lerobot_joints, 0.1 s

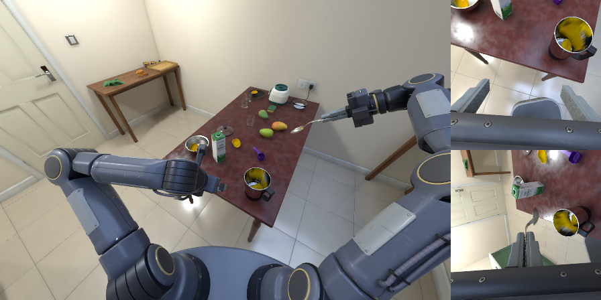R joints 21 28 0 49 33 95 3, 561 -318 1264, 28 74 -61, -24 -56 -79, 2. L joints 40 50 112 133 105 -92 79, 340 94 1110, 49 -13 -86, -25 -97 0, 107. Torso joints 568. Base. Head 6 46. Camera 52 6 1583, 69 7 -72, 10 -100 0
{"right_j1.pos": 21.0, "right_j2.pos": 28.5, "right_j3.pos": 0.5, "right_j4.pos": 49.4, "right_j5.pos": 33.3, "right_j6.pos": 94.8, "right_j7.pos": 3.3, "right_grip.pos": 2, "left_j1.pos": 39.7, "left_j2.pos": 50.2, "left_j3.pos": 111.8, "left_j4.pos": 132.6, "left_j5.pos": 104.9, "left_j6.pos": -91.7, "left_j7.pos": 78.9, "left_grip.pos": 98, "t1.pos": 567.7, "forward.pos": 0.0, "left.pos": 0.0, "turn_left.pos": 0.0, "pan.pos": 5.6, "tilt.pos": 45.9}

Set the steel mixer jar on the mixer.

{"right_j1.pos": 20.9, "right_j2.pos": 28.5, "right_j3.pos": 0.5, "right_j4.pos": 49.5, "right_j5.pos": 33.3, "right_j6.pos": 94.6, "right_j7.pos": 3.3, "right_grip.pos": 0, "left_j1.pos": 39.9, "left_j2.pos": 50.3, "left_j3.pos": 111.9, "left_j4.pos": 132.7, "left_j5.pos": 104.9, "left_j6.pos": -91.7, "left_j7.pos": 78.8, "left_grip.pos": 98, "t1.pos": 567.7, "forward.pos": -5.9, "left.pos": -42.9, "turn_left.pos": 4.3, "pan.pos": 5.5, "tilt.pos": 45.8}
